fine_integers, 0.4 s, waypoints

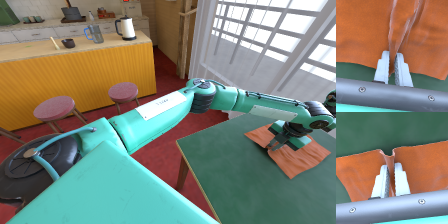R 785 -317 29, 0 0 -100, -54 -84 0, 10. L 607 -199 31, 1 -1 -100, -53 -85 0, 10. Base. Camera 124 42 532, 58 39 -72, 55 -83 0
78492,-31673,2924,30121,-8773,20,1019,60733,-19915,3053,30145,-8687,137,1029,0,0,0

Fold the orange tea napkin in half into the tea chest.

78546,-31526,5710,30069,-8750,-76,569,60694,-19868,5856,30148,-8685,123,514,3,10,3
